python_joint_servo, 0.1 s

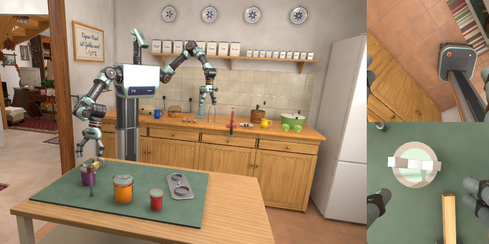R joints 16 41 90 26 -97 138, 510 -529 145, 14 -26 -95, -78 -62 6, 87, tips 0 -54 146, 12 50 146, -12 51 147. L joints -23 145 110 -42 51 -76, 460 375 345, 0 0 -100, 0 -100 0, 126, tips 0 75 145, 12 -74 147, -12 -74 147. Torso joints 860. Base. Camera 1608 -878 604, -73 64 -24, 65 76 5
right.servo_j([0.276, 0.718, 1.571, 0.451, -1.695, 2.407])
right.gripper.move(0.087)
right.move_thumb(0.000, -0.054, 0.146)
right.move_index(0.012, 0.050, 0.146)
right.move_middle(-0.012, 0.051, 0.147)
left.servo_j([-0.401, 2.537, 1.919, -0.733, 0.894, -1.321])
left.gripper.move(0.126)
left.move_thumb(0.000, 0.075, 0.145)
left.move_index(0.012, -0.074, 0.147)
left.move_middle(-0.012, -0.074, 0.147)
torso.move(0.860)
base.move(0.000, 0.000, 0.000)

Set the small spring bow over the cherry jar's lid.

right.servo_j([0.092, 0.813, 1.769, 0.568, -1.680, 2.525])
right.gripper.move(0.085)
right.move_thumb(0.000, -0.051, 0.146)
right.move_middle(-0.012, 0.050, 0.147)
left.servo_j([-0.406, 2.540, 1.916, -0.730, 0.892, -1.324])
